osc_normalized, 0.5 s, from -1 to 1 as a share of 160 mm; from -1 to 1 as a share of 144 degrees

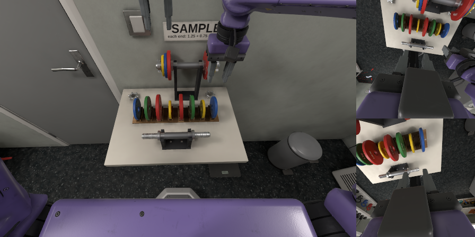R 470 -127 1139, 0 0 -100, 0 -100 0, 38. L 486 46 1289, 0 0 -100, 1 -100 0, 38. Base. Head 0 57. Camera 119 -1 1439, 54 0 -84, 0 -100 0

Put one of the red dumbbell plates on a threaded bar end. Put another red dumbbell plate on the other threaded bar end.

[0.149, 0.366, -0.317, -0.001, 0.001, 0.002, 0.20, 0.076, 0.124, -0.692, 0.001, 0.001, 0.004, 0.18, 0.000, 0.000, 0.000, 0.000, 0.000]
